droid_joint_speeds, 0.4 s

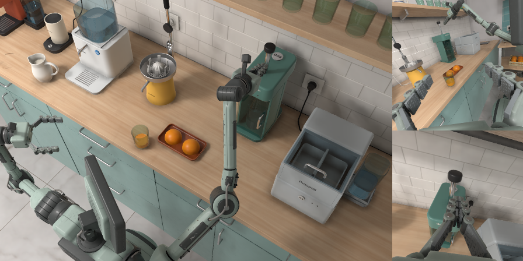R joints 119 20 -60 50 -127 75 24, 793 -199 437, 94 0 -34, 0 -100 0, 0. L joints 11 55 76 128 -47 90 2, 275 316 244, 62 -78 -7, -78 -63 -2, 116. Torso joints 241. Camera -139 -551 1416, 48 33 -81, 56 -83 0

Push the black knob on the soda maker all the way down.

[0.10, -0.36, 0.01, -0.76, -0.16, -0.86, -0.22, 0.99, 0.00, 0.00, 0.00, 0.00, 0.00, 0.00, 0.00, 0.00, 0.000]
